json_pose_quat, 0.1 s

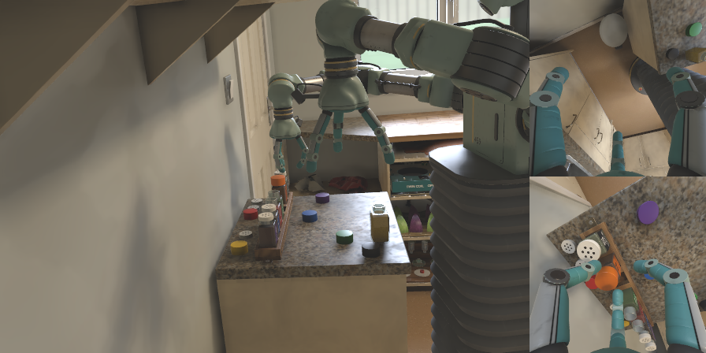R 551 -384 144, 0 -1 -100, -42 91 -1, 54, tips 0 -35 147, 30 17 147, -30 17 147. L 483 224 317, 0 0 -100, 0 -100 0, 142, tips 0 82 147, 71 -41 147, -71 -41 147. Base. Camera 660 1161 568, -2 -96 -28, -99 5 -10
{"right": {"position": [0.551, -0.384, 0.144], "rotation": [0.000, 0.217, -0.976, 0.004], "gripper": 0.054, "thumb": [0.000, -0.035, 0.147], "index": [0.030, 0.017, 0.147], "middle": [-0.030, 0.017, 0.147]}, "left": {"position": [0.483, 0.224, 0.317], "rotation": [0.001, 1.000, 0.000, -0.001], "gripper": 0.142, "thumb": [0.000, 0.082, 0.147], "index": [0.071, -0.041, 0.147], "middle": [-0.071, -0.041, 0.147]}, "base": [0.000, 0.000, 0.000]}

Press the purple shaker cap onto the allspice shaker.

{"right": {"position": [0.486, -0.404, 0.097], "rotation": [0.002, 0.217, -0.976, 0.002], "middle": [-0.029, 0.017, 0.147]}, "left": {"position": [0.483, 0.223, 0.317], "rotation": [0.000, 1.000, 0.000, -0.002]}}
